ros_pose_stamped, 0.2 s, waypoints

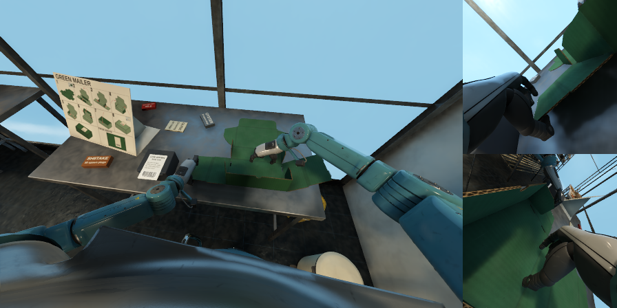R 507 -44 39, 13 1 -99, -7 100 0, 49, tips 15 3 124, 15 91 125, 6 44 74. L 411 227 24, 42 -1 -91, -91 2 -42, 29, tips 16 -17 107, 16 -78 108, 6 -44 74. Base. Head 11 53. Camera 111 14 595, 59 11 -80, 19 -98 0
right_pose: {position: {x: 0.5071, y: -0.0442, z: 0.0385}, orientation: {x: -0.037, y: 0.997, z: 0.003, w: 0.068}}
right_gripper: {position: 0.0488}
right_thumb: {thumb_x: 0.0147, thumb_y: 0.0034, thumb_z: 0.1244}
right_index: {index_x: 0.0151, index_y: 0.0906, index_z: 0.1255}
right_middle: {middle_x: 0.0064, middle_y: 0.0438, middle_z: 0.0743}
left_pose: {position: {x: 0.4112, y: 0.2270, z: 0.0242}, orientation: {x: -0.683, y: 0.697, z: -0.155, w: 0.151}}
left_gripper: {position: 0.0291}
left_thumb: {thumb_x: 0.0158, thumb_y: -0.0166, thumb_z: 0.1067}
left_index: {index_x: 0.0160, index_y: -0.0778, index_z: 0.1078}
left_middle: {middle_x: 0.0059, middle_y: -0.0435, middle_z: 0.0744}
base: {forward: 0.0000, left: 0.0000, turn_left: 0.000}
head: {pan: 0.191, tilt: 0.927}

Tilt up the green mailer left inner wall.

right_pose: {position: {x: 0.4737, y: -0.0374, z: 0.0434}, orientation: {x: -0.034, y: 0.996, z: 0.010, w: 0.087}}
right_gripper: {position: 0.0490}
right_thumb: {thumb_x: 0.0145, thumb_y: 0.0027, thumb_z: 0.1243}
right_index: {index_x: 0.0158, index_y: 0.0904, index_z: 0.1255}
right_middle: {middle_x: 0.0064, middle_y: 0.0439, middle_z: 0.0744}
left_pose: {position: {x: 0.4112, y: 0.2270, z: 0.0262}, orientation: {x: -0.685, y: 0.698, z: -0.149, w: 0.146}}
left_gripper: {position: 0.0295}
left_thumb: {thumb_x: 0.0159, thumb_y: -0.0166, thumb_z: 0.1066}
left_index: {index_x: 0.0160, index_y: -0.0778, index_z: 0.1079}
left_middle: {middle_x: 0.0059, middle_y: -0.0436, middle_z: 0.0744}
base: {forward: 0.0003, left: -0.0002, turn_left: 0.000}
